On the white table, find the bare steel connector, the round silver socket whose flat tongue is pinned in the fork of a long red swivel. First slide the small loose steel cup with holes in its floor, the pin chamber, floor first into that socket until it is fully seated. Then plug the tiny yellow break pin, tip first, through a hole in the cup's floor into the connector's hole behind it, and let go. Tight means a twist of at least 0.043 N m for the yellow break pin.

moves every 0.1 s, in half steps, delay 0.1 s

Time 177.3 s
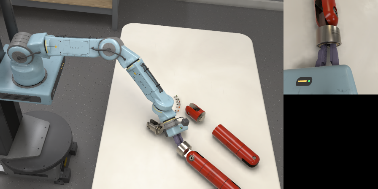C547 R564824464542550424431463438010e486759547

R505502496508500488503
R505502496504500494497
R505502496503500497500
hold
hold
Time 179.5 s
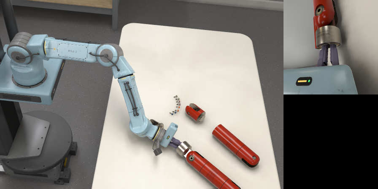C547 R566825465590526465464589472007e485760538

R502502499
R500502500502500499500
R497502503
R493500505503498501500
R493500505
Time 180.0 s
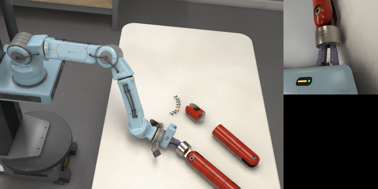C547 R565825466591524466467591476009e484760536

R495498504501498502497
R496498506497498503500
R496498506491496510500
R497500503473496532500
R499502498455498552505
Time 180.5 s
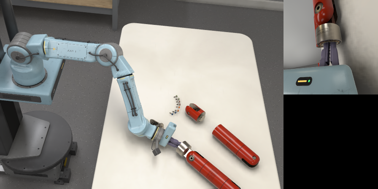C547 R564825467590529467461587471003e484759537

R498500501445496564500
R495500498440496568500
R497500497441498565500e501490532
R498498496442498563500e496478506
R497498497446498561500
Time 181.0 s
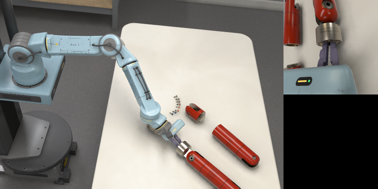C547 R564825466565554446427526437006e486758550

R497496499448498560500
R499494498448498560500
R498496496453498551500e503520492
R499498498466498537500
R500500500483500521500
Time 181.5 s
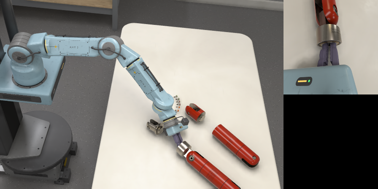C547 R564824465540551424432461438006e486757547

R498498496492500508500
R498500496498500501503
R499500498500500500500
hold
R503502497
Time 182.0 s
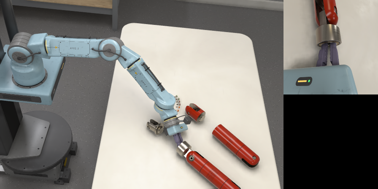C547 R563824465536548420436450441008e486760547

R504502494501498497500
R505502491501498493500
R507502490506500489500
R506504493512500484500
R506504493516500482500
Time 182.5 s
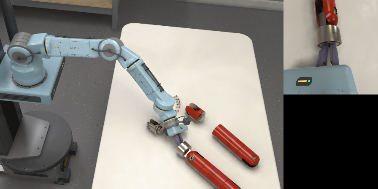C547 R564824465539548422434456440008e486760547

R505504496515502485500
R505502496512502488500
R505502496508500492500
R503502497504498494500
hold
